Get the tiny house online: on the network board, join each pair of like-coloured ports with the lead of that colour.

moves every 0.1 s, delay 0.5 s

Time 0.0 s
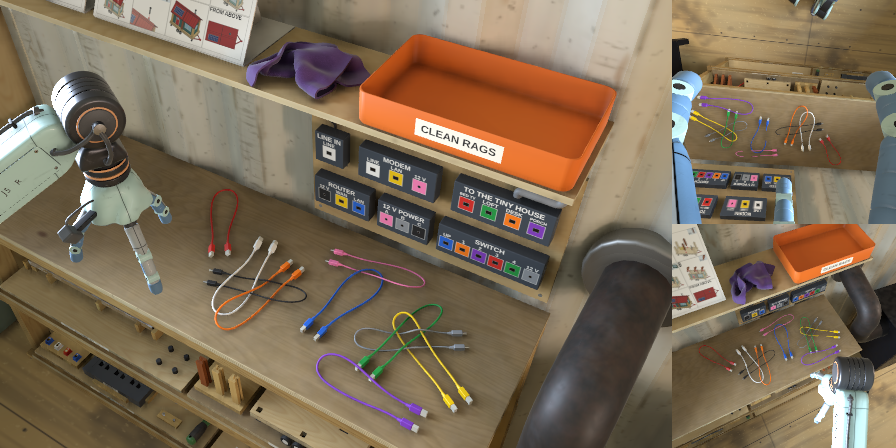C544 R428681424501600500443500582142t500418647i571541647m429541647e364664387

hold
B502499502
B506495506
B512490511
B519484517
B525480523
B531476527
B535473531
B538470535
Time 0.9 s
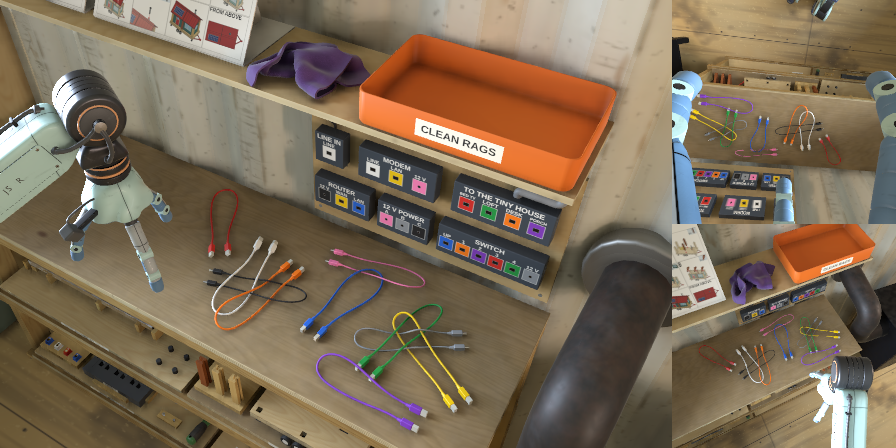C544 R429681425501600500442501582142t500418647i571541647m429541647e365664387

B541468537
B543466539
B545465540
B545466540
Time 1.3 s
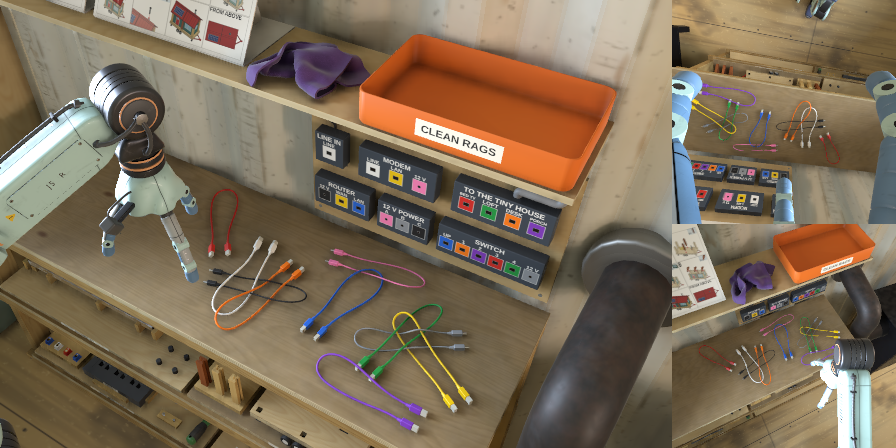C544 R441681430501600500436501577142t500418647i571541647m429541647e378664387

B544466540
B542467539
B539470535
B536472532
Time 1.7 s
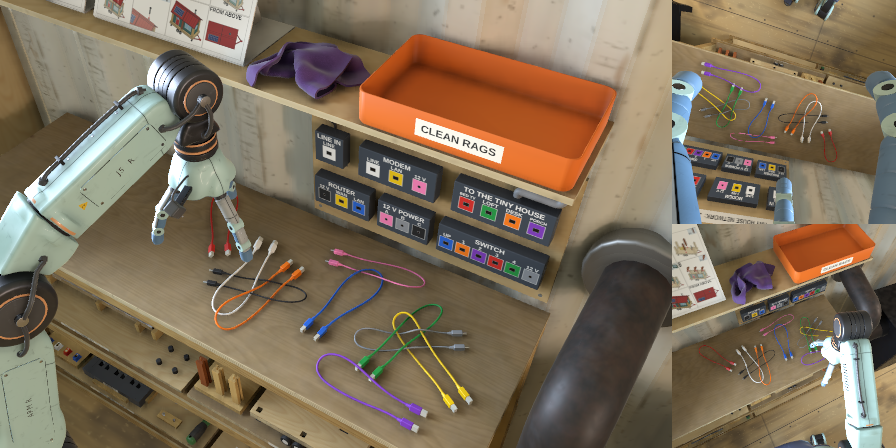C544 R458681439501600500428501569142t500418647i571541647m429541647e400664389

B532475529
B527479525
B522483520
B516487514
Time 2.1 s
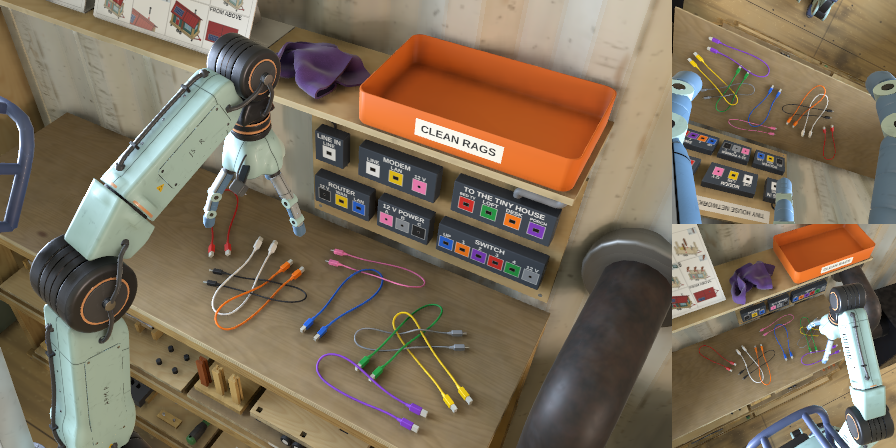C544 R475681450501600500420501560142t500418647i571541647m429541647e423664394

B509492509
hold
hold
hold
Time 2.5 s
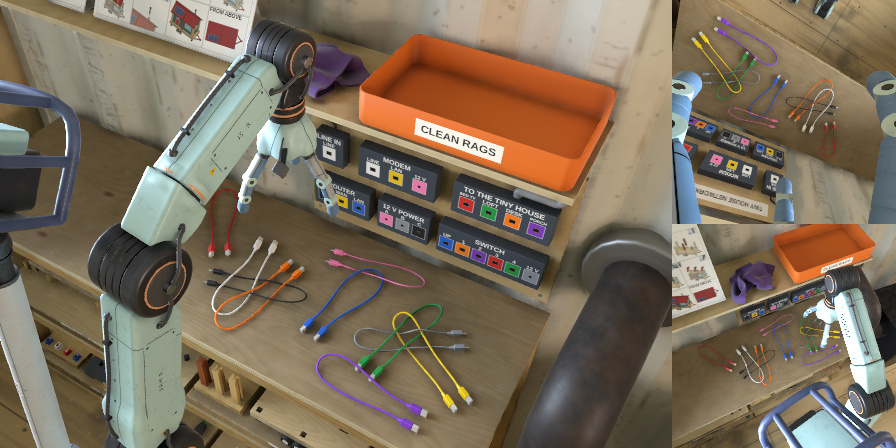C544 R486681460501600500415500553142t500418647i571541647m429541647e439664400

hold
hold
hold
hold
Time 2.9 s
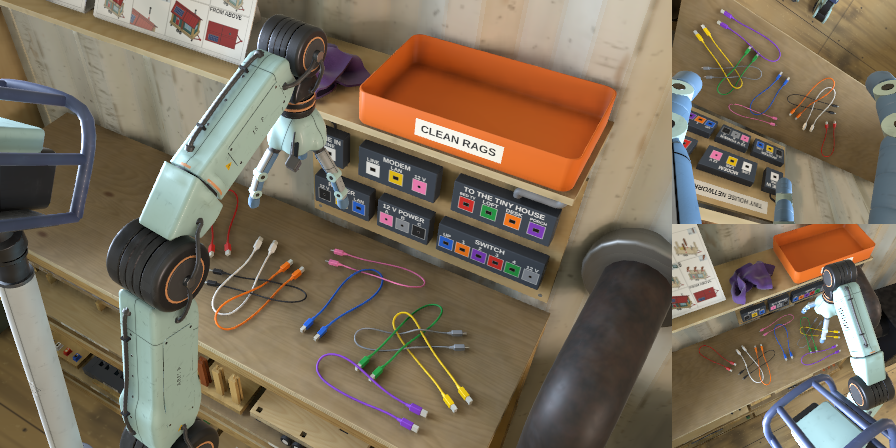C544 R488681462501600501414500551142t500418647i571541647m429541647e445664402

R501501500t500501500i499500500m501500500
R507509503499498500500t500512500i490494500m510494500
R514518506498495499500
R519529510495490498500t500511499i491495499m509495499
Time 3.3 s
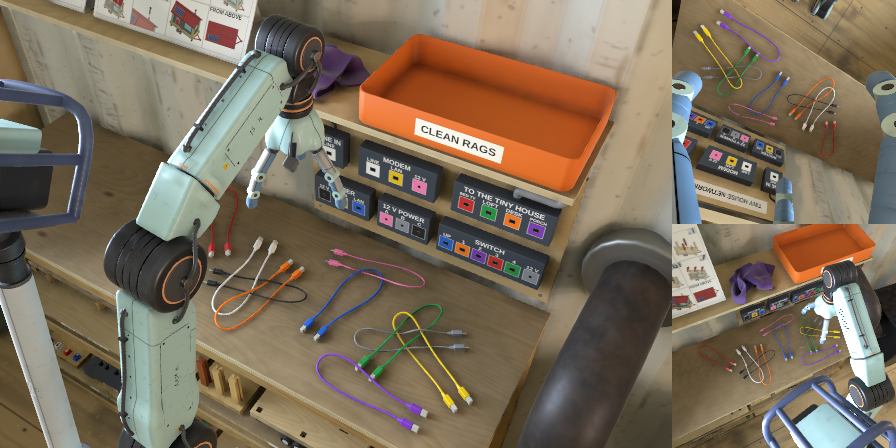C544 R488681462501600501414500551142t500418647i571541647m429541647e445664402

R523539511492486497500t500507499i491495499m509495499
R525544512490481497500t500506500i490495500m510495500
R525545512489478496500t500505500i490494500m510494500
R524544512488477495500t500506500i489494500m511494500
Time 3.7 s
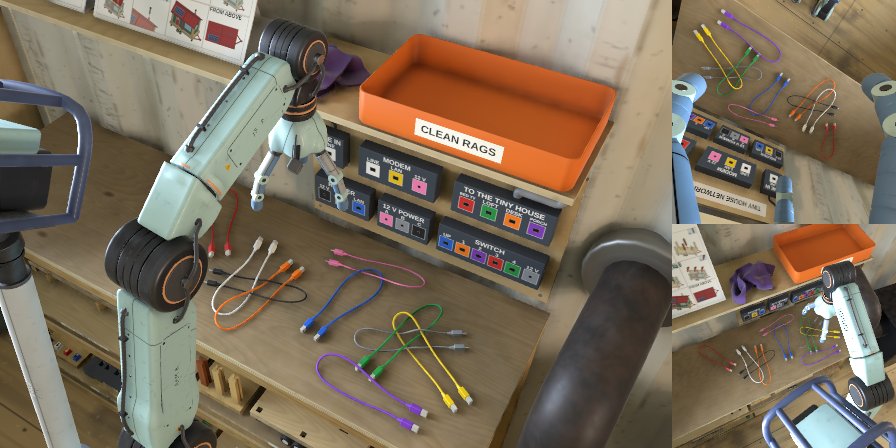C544 R490684463501600500413501549134t500425647i565538647m435538647e445664402

R522541511488477495500t500507500i490494500m510494500
R520538510488477495500t500508500i490494500m510494500
R519537509489477495500t500508500i490494500m510494500
R518536509489477496500t500509500i490494500m510494500
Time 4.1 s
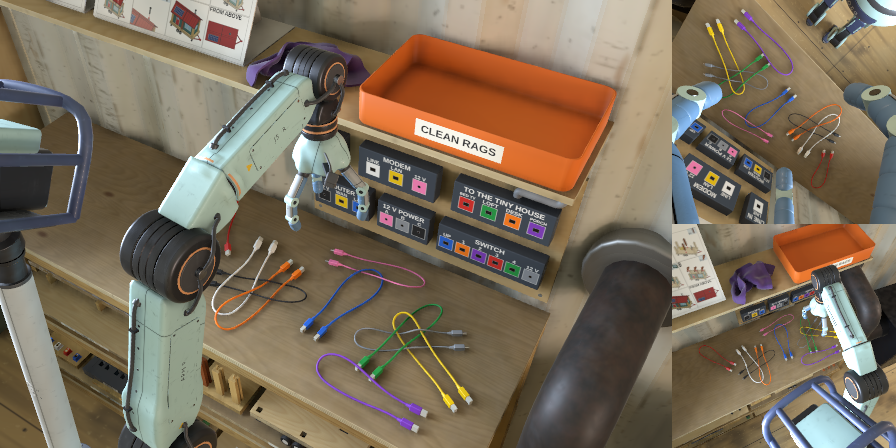C544 R500700467506599488404509526110t500435647i553531647m447531647e448665407

R517535508488478496500t500509500i490494500m510494500
R517535509488477495500t500510500i490494500m510494500
R517533508489477495500t500512500i490494500m510494500
R517533507489477495500t500512500i489494500m511494500
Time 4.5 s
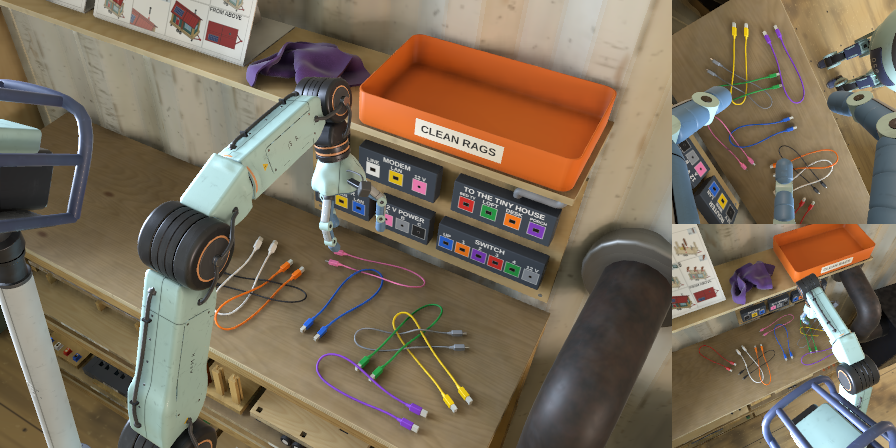C544 R510718472520594474402518489086t500444647i542524647m458524647e452668414

R516533507489478496500t500512500i491495500m509495500
R516534508489477496500t500512500i495497500m505497500
R517534508489477495500t500512500i497498500m503498500
R517533507488477495500t500504499i494496498m506496498
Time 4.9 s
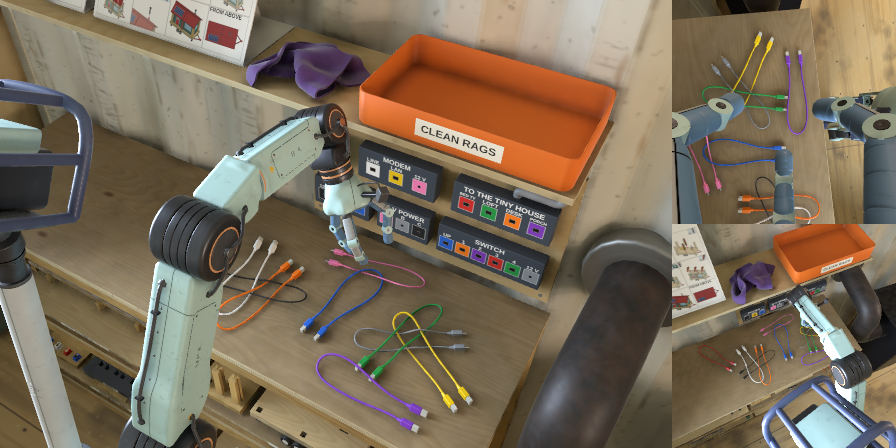C544 R519733475536587467413518453060t500455647i530517647m470517647e454670420

R516534506488477496500t500514494i479488489m521488489
R517535507489477496500t500505498i494497497m506497497
R518535507489477496500t500514495i486492492m514492492
R519536507489478496500t500496504i512507506m488507506
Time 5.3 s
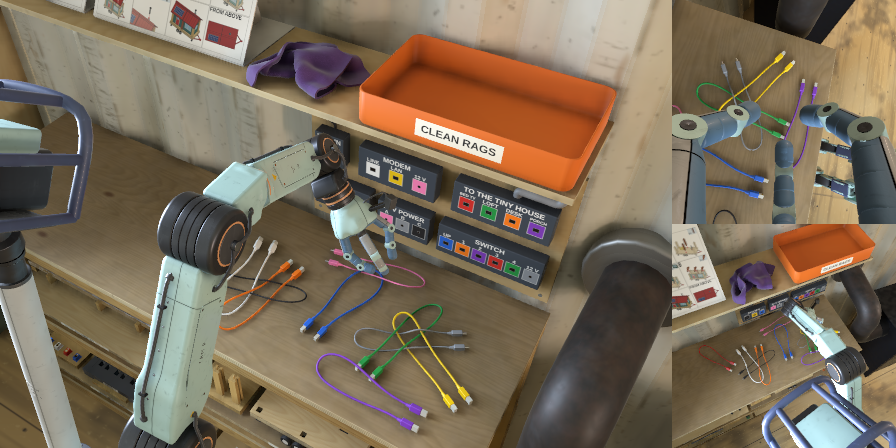C544 R527748479553578468436512424036t500470647i521512647m479512647e456673425

R520538507489477495500
R521541507489477495500
R522542507489477496500
R525545508489478496500
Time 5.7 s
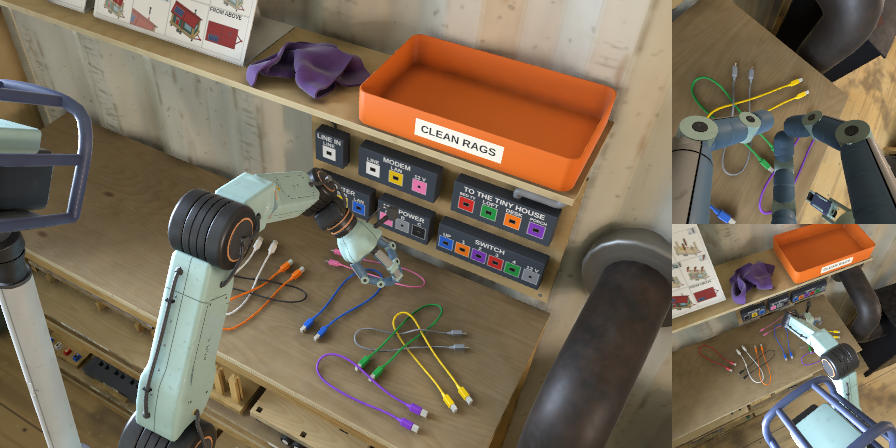C544 R535763482568569475466499406009t500481643i508505641m492505641e458676430

R525546508489479496500
R524543507491482497500
R521537505494486498500
R518530504497492498500
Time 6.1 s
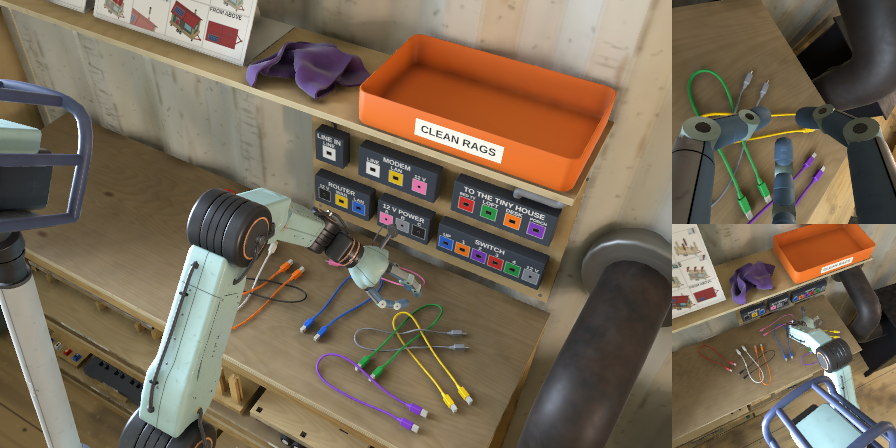C544 R544780486579560489499483402027t500478647i518510646m482511646e463682437

R515523503
R508513502
hold
hold
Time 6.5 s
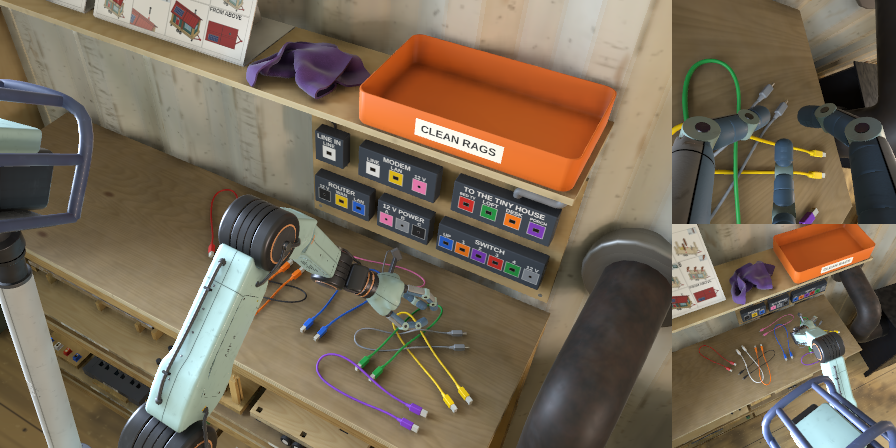C544 R554799490583556503526467409029t500477647i519511647m481511647e473693445

R500499499500499500500
hold
R501500500500500500500
R502502500t500502499i499499499m501499499
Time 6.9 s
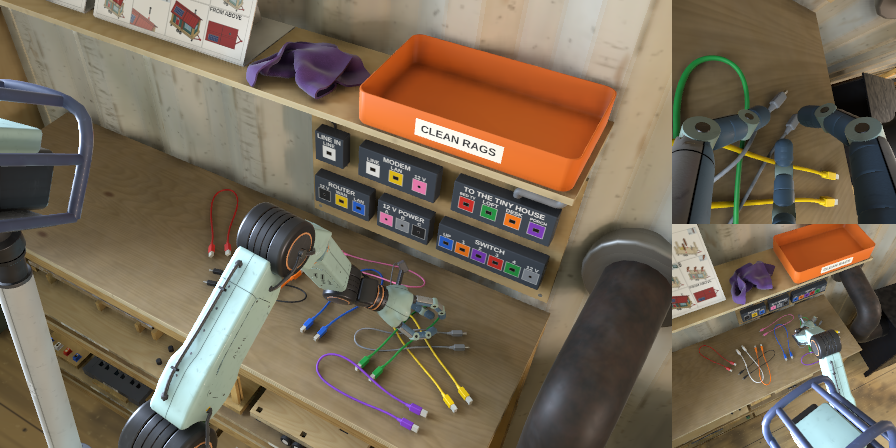C544 R559807491583555506529465411029t500477647i519511647m481511647e479701449

R510508500500501500500t500506497i493496497m507496497
R518515500500502500500t500501500i499500500m501500500
R523519501500502500500t500507498i492495497m508495497
R524519502t500512495i485491492m515491492
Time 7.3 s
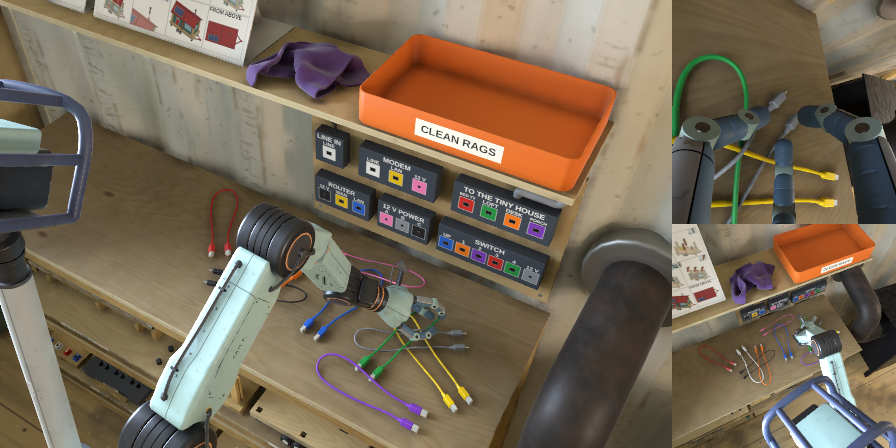C544 R559807491583555507530465411029t500477647i519511647m481511647e479701449

R517515501t500498501i502501501m498501501
R508510500
R502505500
Rt500497501
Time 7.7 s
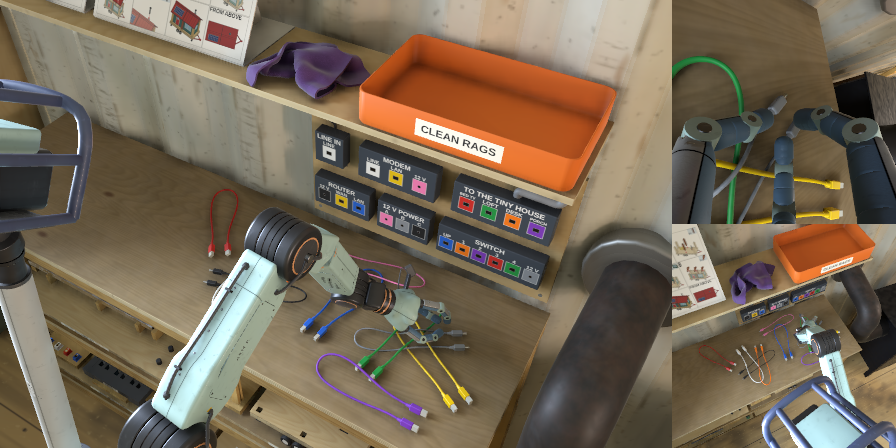C544 R565812491583555505528465411022t500481646i516509645m484509645e482704450

Rm495502502
Rm495502502
Rt500505501i495498501m500499502
R501502500t500509500i491495500m501498501
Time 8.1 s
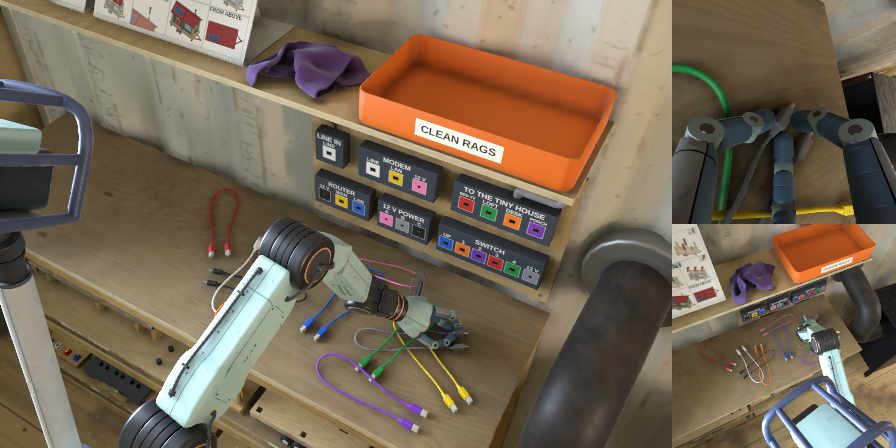C544 R571817492583555504528465411018t500481646i515508645m487508645e487712452

R501502501t500505500i496498500m502497501
R501502501t500505499i495497499m503496500
R501502501t500503500m501497500
R500502501t500504499i495497498m503496498
R500502500t500506497i493496496m505494496
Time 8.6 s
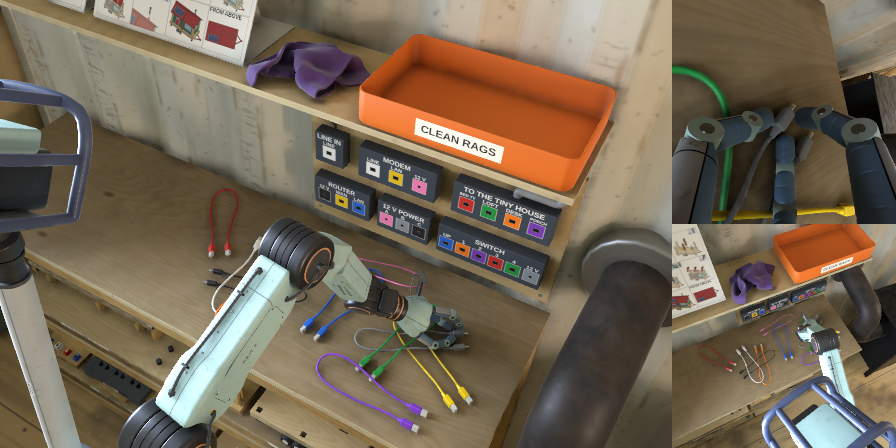C544 R571817492583555504528465411019t500483647i516509647m486510646e487712452

Rt500506497i493496497m506494496
hold
R500498500i497498499
R500496500
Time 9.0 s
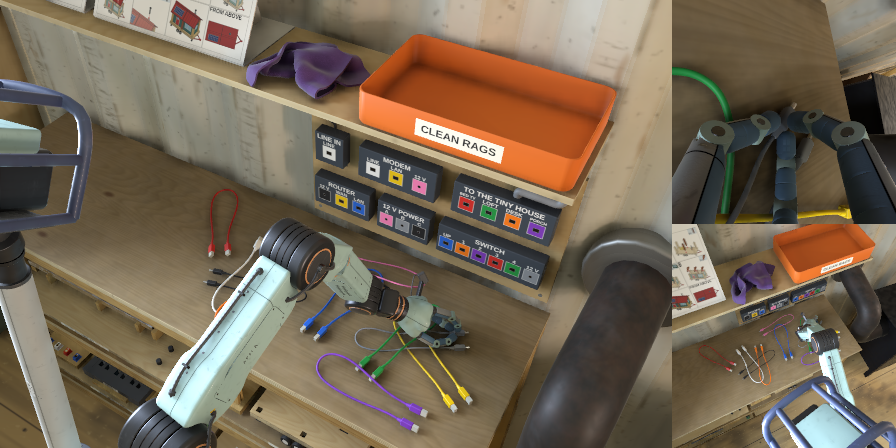C544 R571818492584555504528465411009t500488647i510506646m489509647e487713452

hold
Rt500502499i499500499m502497499
hold
hold
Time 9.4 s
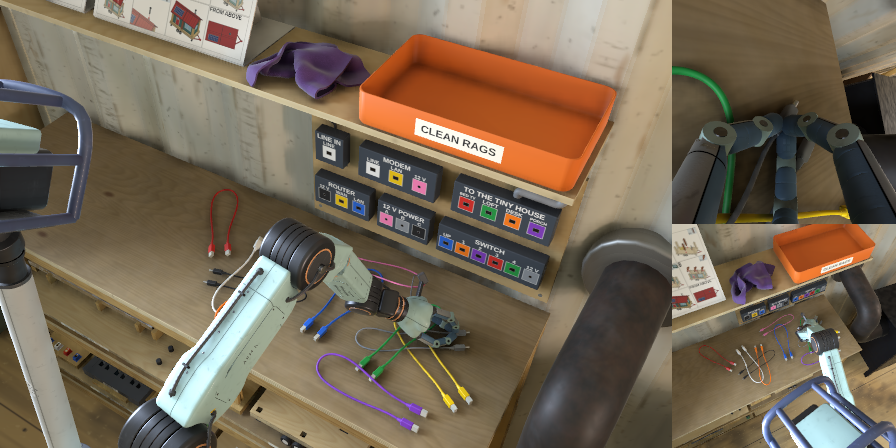C544 R571818492584555504528465411001t500491646i505503644m492507645e487713452

R500502500t500501500i500501500m501499499
R500504500t500495500i505503501m497501500
Rt500490501i510506502m492504501
R501501500t500488502i511506502m491505502
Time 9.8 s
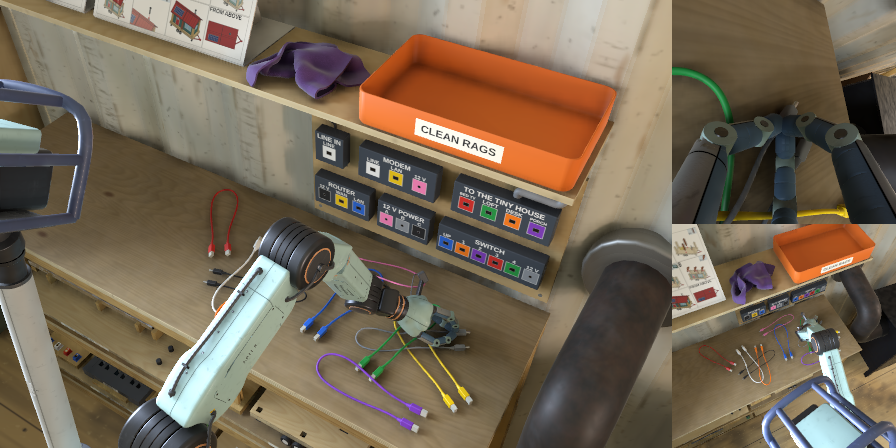C544 R571817492583555504528465411000t500492645i505502644m492506645e487712452

R501499500m490505503
R500498500t500494501m490504503
Rm491503502
Rm492502501
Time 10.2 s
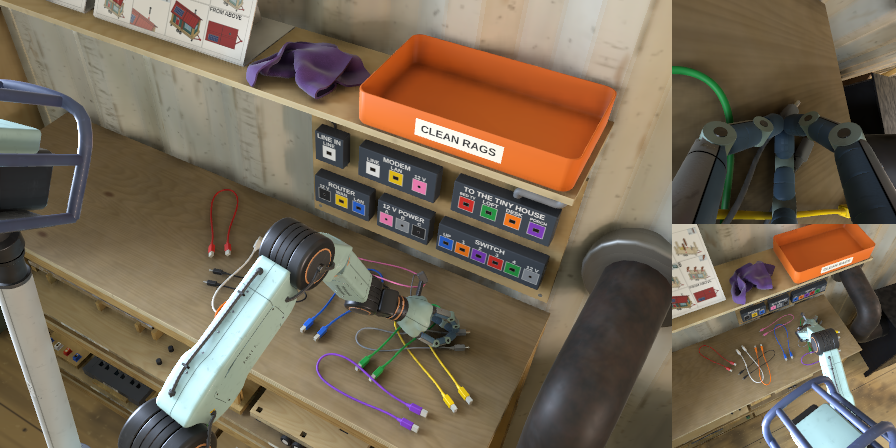C544 R571818492584555504528465411003t500490645i508504645m491506644e487712452

Rt500501500
Rt500501500m493501502
Rt500506500i495497500m500498502
R501502500t500509500i493496500m505495501
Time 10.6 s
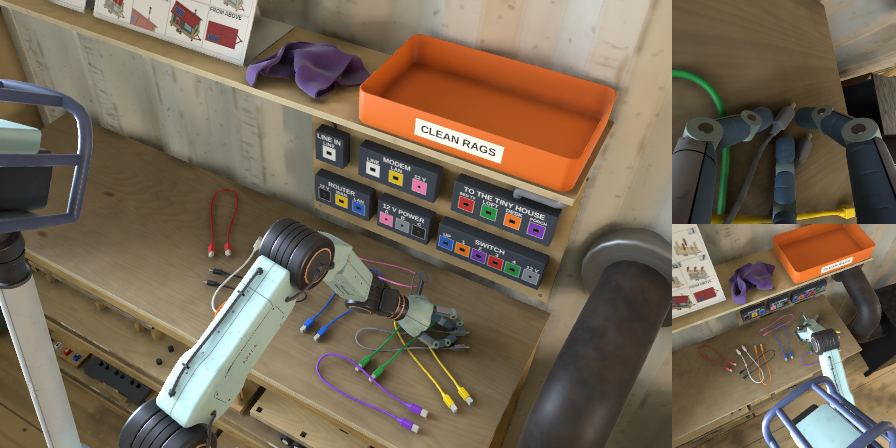C544 R571817492584555504528465411023t500479647i517510646m484510646e487712452

R503503501t500504499i495497498m503497499
R503503502t500507497i490495496m508493496
R501503501t500510495i487493493m511492493
Rt500509496i489494495m509493495
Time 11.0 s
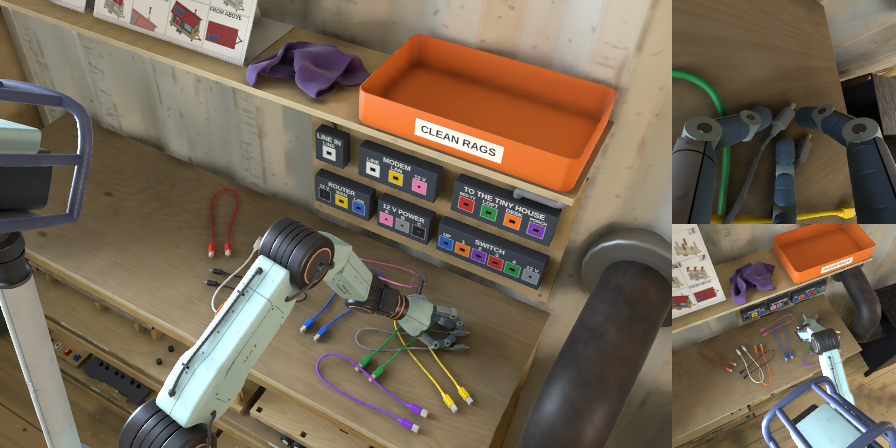C544 R571817492584555504528465411024t500480647i517510647m483511646e487712452

Rt500502500i499499500m501498500
R501501501
hold
R500499500i499500499m502497499
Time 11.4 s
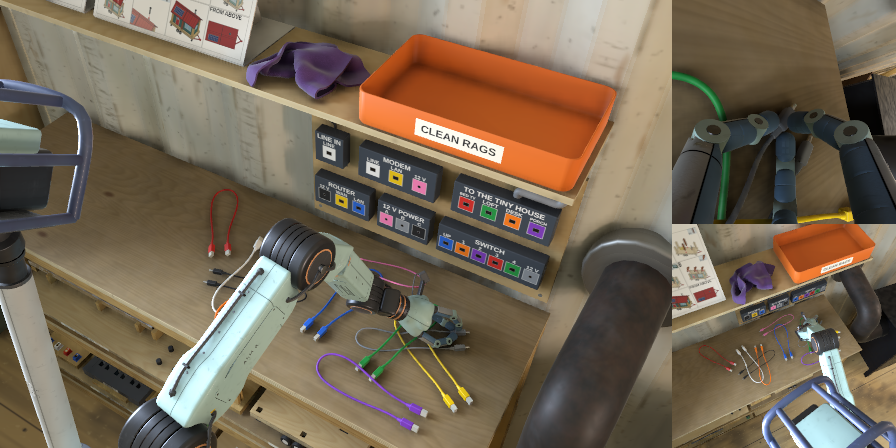C544 R572818493583555504528465411007t500488645i509505644m490507644e487713452

R500496500t500502499
hold
Rt500502499i499500500m501498499
Rt500501500m501498500
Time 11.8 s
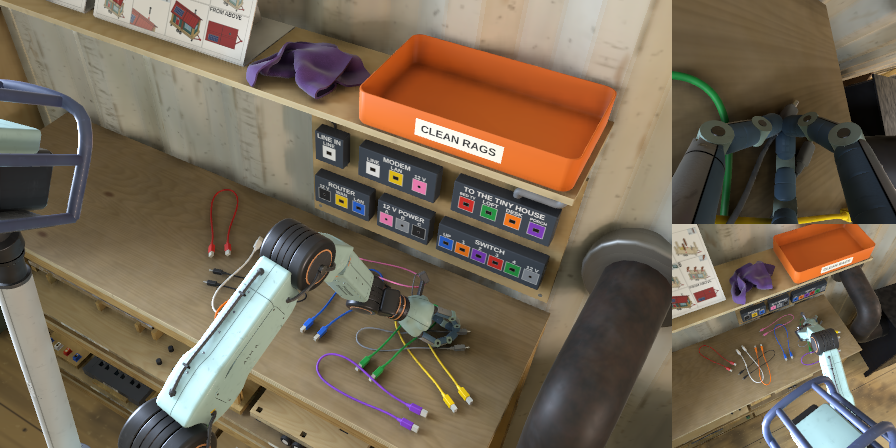C544 R572818493584555504528465411001t500490645i506503643m492506644e487713452

hold
Rm502498499
Rt500503499i498499499m503498498
hold
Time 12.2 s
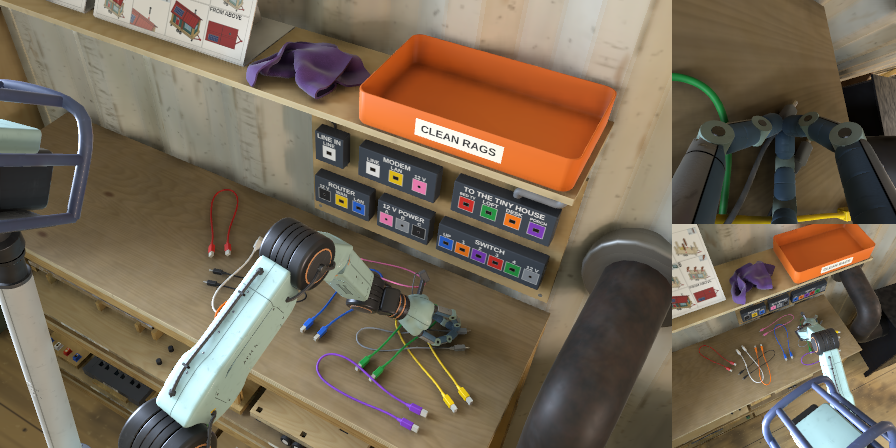C544 R572817493583555504528465411002t500490645i506503643m492506644e487712452

Rt500499501i502501502m499501501
Rt500501499i499499499m503498499
Rt500502499i497498499
Rt500504498i495497497m505497497
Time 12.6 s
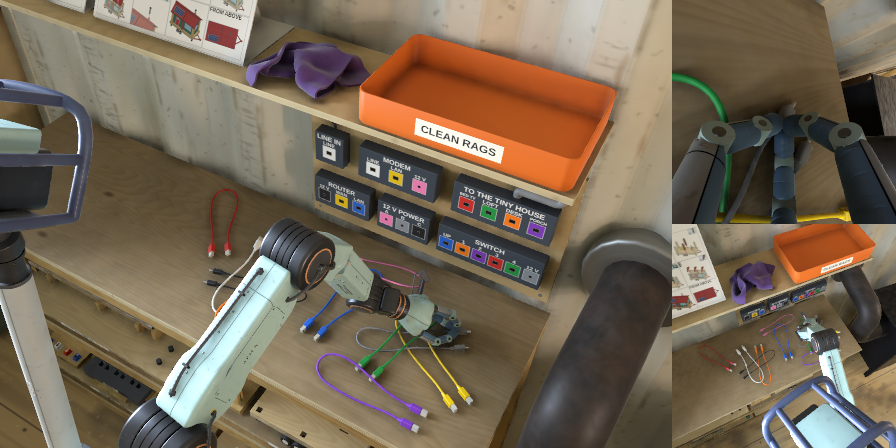C544 R572817493584555504528465411001t500490645i506504644m492505645e487712452

Rt500503499i497498499m503498498
R500502500t500499500i501501500m500500499
R500505500t500493501i507504501m494503501
Rt500489501i511506502m490506502
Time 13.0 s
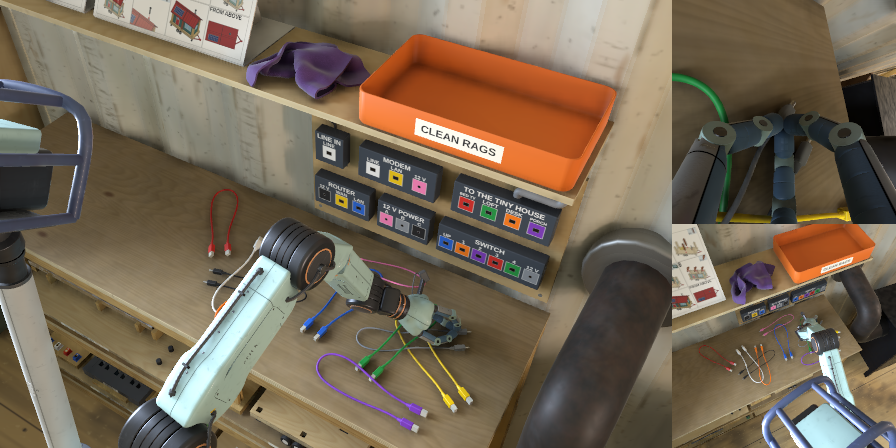C544 R572817493584555504528465411001t500491645i507504644m492505645e487712452

R501501500t500488502i510506502
R501499499t500492502m489505503
R500498499t500493502m490504503
R500499500m491503502
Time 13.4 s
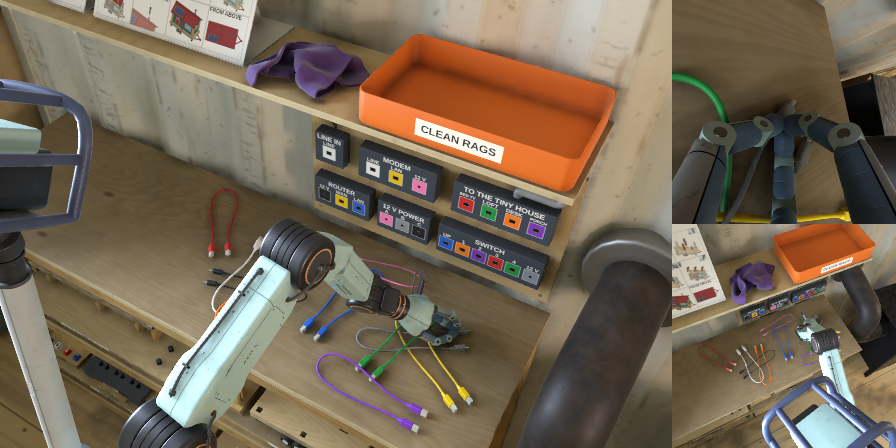C544 R572818493584555504528465411001t500491645i507504644m492505644e487713452

Rm492502502
Rm493501502
Rm494500502
Rt500506500i495497500m500497501
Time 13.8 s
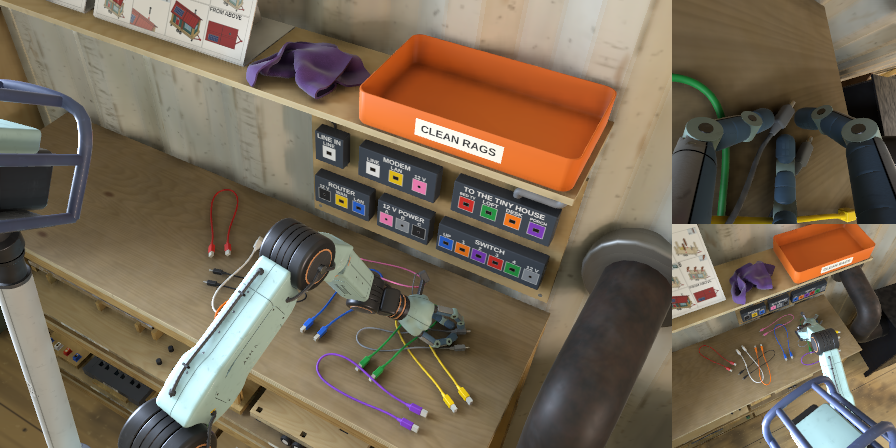C544 R572817493584555504528465411021t500481646i517510646m486510645e487713452

R502503501t500505499i499499499m500498500
R504504502t500506497i494496497m505495497
R504504502t500509496i489494495m510492495
R502504501t500509496i488493494m511492494
R501504500i491495496m507494497
Rt500500501i501500501m499499501
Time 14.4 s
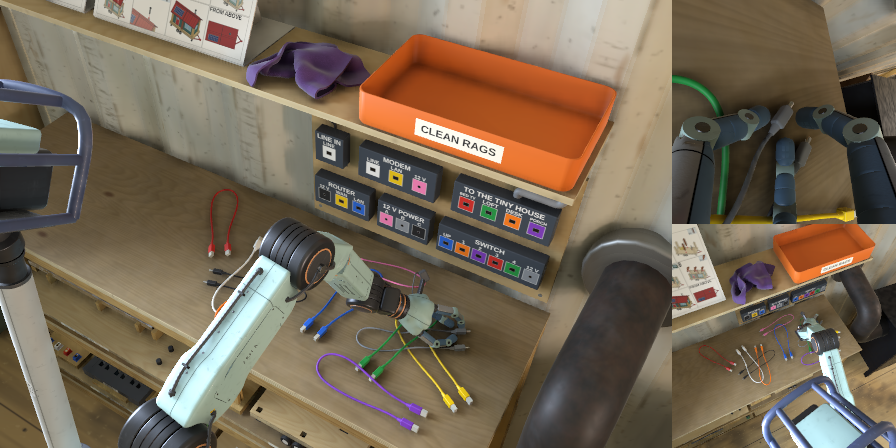C544 R572817493584555504528465411025t500478647i517510646m483511646e487712452

Ri501501501m498498501
Ri501501501
R500499500t500500501i499500501m499498501
R500497500t500501500
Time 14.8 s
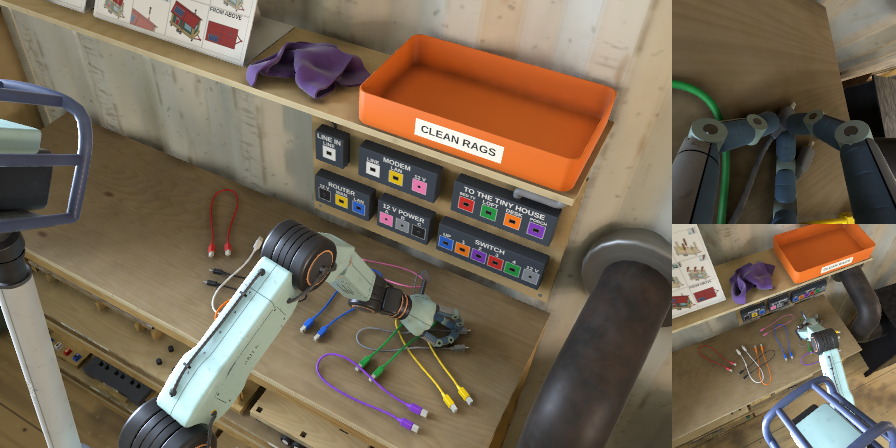C544 R573818493583555504528465411004t500488644i507504642m493506642e488714452

R501497500
Rt500502499i498500499m501498499
Rt500501500i499500500m501499500
hold
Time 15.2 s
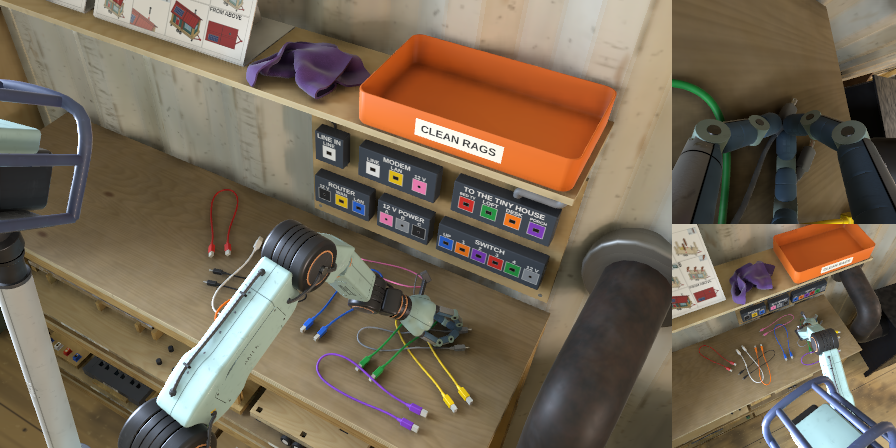C544 R573818493584555504528465411003t500489644i508504643m493506643e488714452

hold
Rt500502499i498499499m502499499
hold
Rm503498499
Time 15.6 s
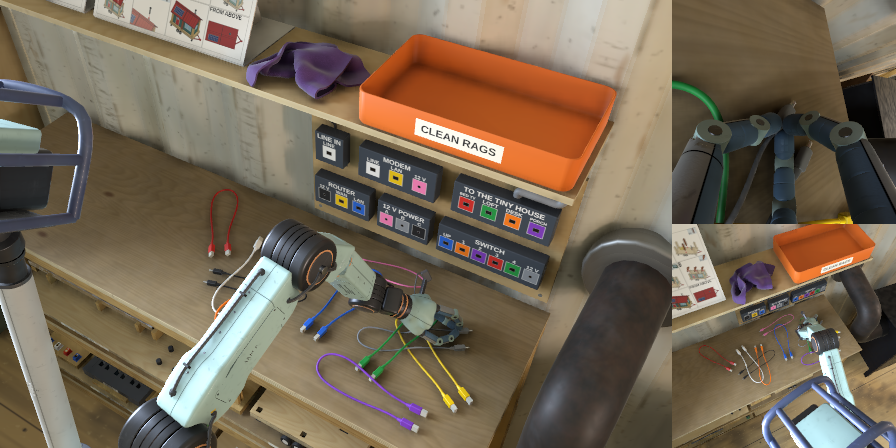C544 R573818493583555504528465411003t500489644i507504644m492505644e488713452

hold
hold
R495502498t500501500i499500500m501499499
R492504497500500501500t500496501i504503501m497502500
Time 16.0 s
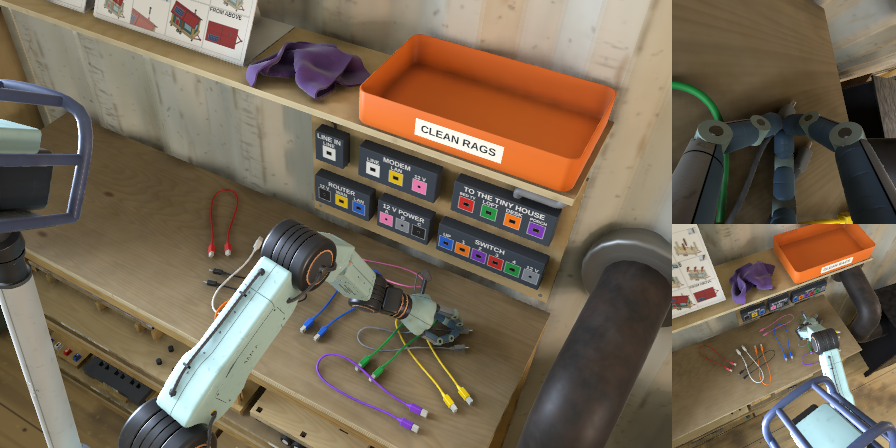C544 R573817493584555504528465411002t500489645i507504644m492505644e488713452

R496502498t500492502i509506502m492505502
R503500500t500490502i510506503m490505503
R506500501t500492502m489505503
R506502502t500493501m490504502
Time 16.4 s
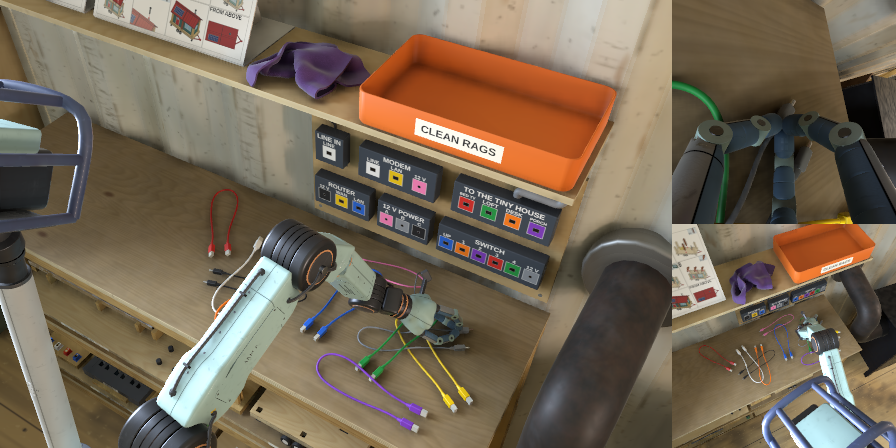C544 R573817493584555504528465411001t500490644i506503644m492505644e488713452

Rt500495501i502501500m490503502
R502503500t500495501m491502502
Rt500495502m491502503
Rm490502503
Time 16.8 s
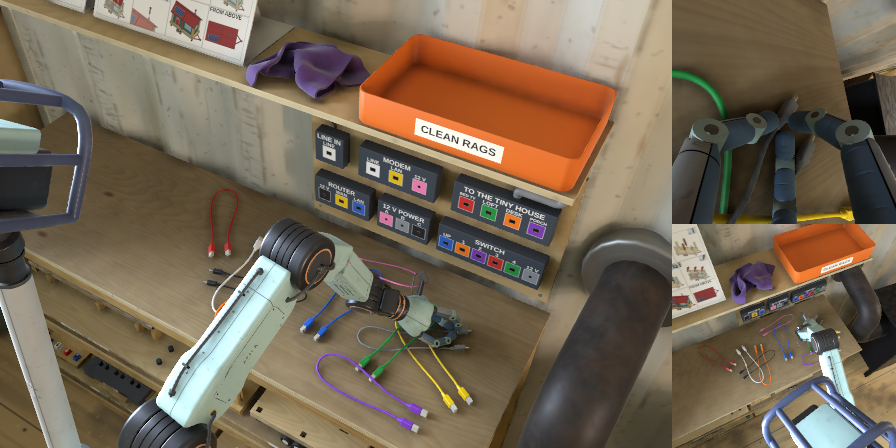C544 R572818493583555504528465411013t500484645i513508646m489508645e487713452

R502503500t500502501i496498500m498498502
R504503501t500509501m505495501
R506503503t500510501m506494501
R505502503t500505500i496497500m503496500
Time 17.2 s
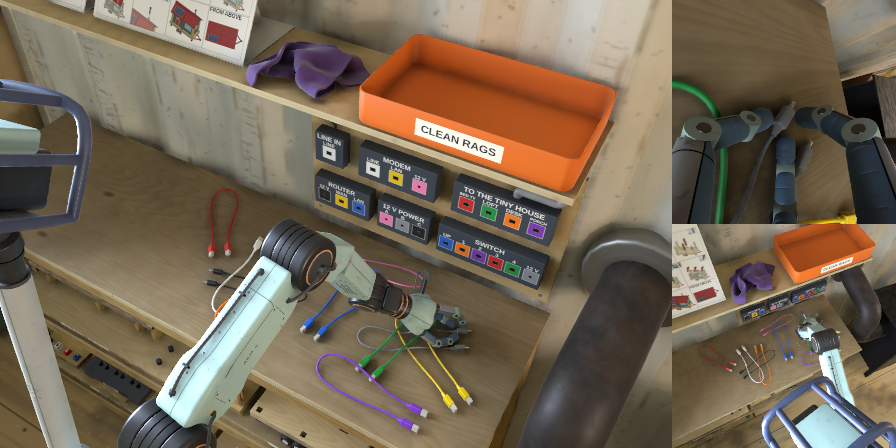C544 R573817493583556504528465411022t500480646i517510647m485511645e488713452

Rt500500499i496497500m499498500
Rt500499499i496497500
R501501500t500505498i497498498m504495497
Rt500509497i493497495m509492495
R501502500t500510496i493497495m510492494
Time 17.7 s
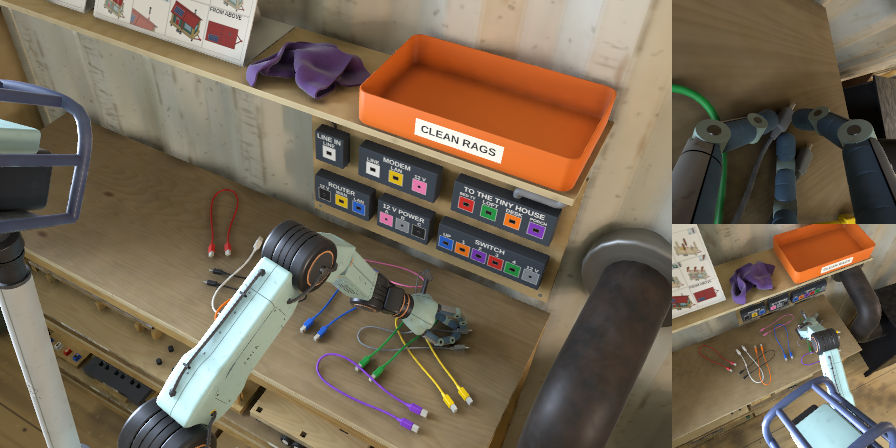C544 R574818494583556504528465411013t500487647i514508647m489509647e488714452

Rt500506498i498499499m506494497
R500500500
R500498500
R500496500
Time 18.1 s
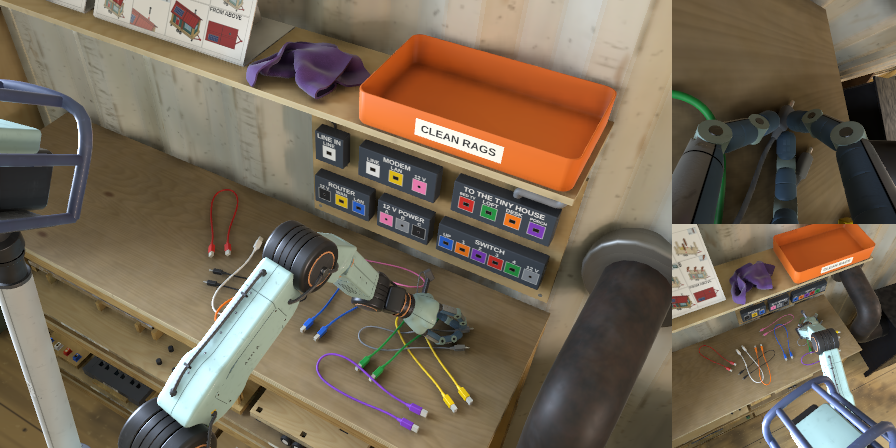C544 R575818494583556504528465411009t500487646i510505646m490509647e488714452

R500496500m503495498
hold
hold
hold
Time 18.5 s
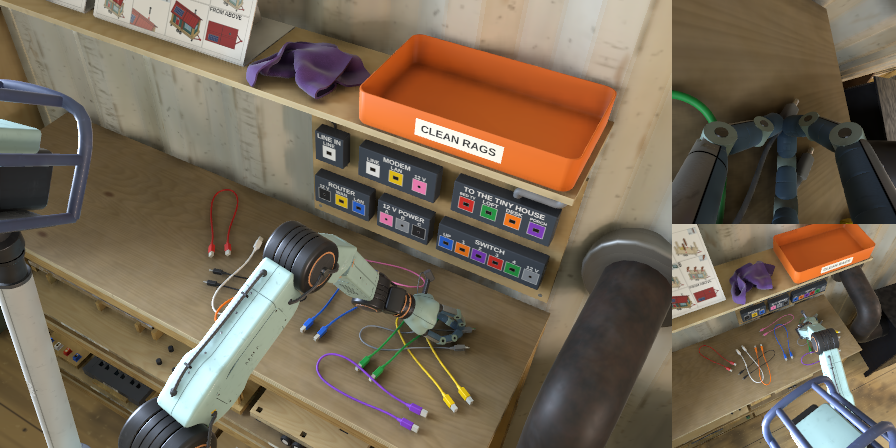C544 R575818494583556504528465411002t500491646i506504644m493507646e488715452

R499501500
R499502500t500501499i502501501m501497499
R499502500t500494500i507504502m495500500
R501501500t500490500i510506502m491503500
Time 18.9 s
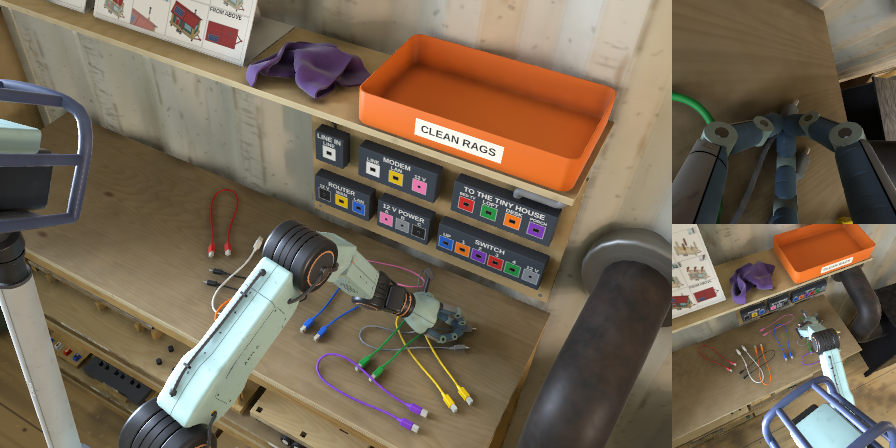C544 R575817494583556504528465411002t500491646i507504644m492507646e488714452

R507499499t500490501i509506502m490504501
R512498499500500499500
R509500499i503502501m495502501
Rm496501501
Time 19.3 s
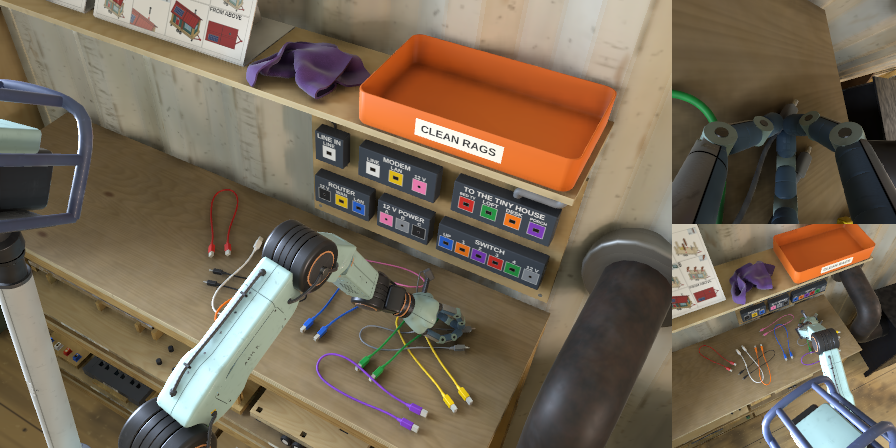C544 R574818494583556504528465411003t500490646i507504644m492507646e488714452

Rm496501501
hold
Rm495501501
hold
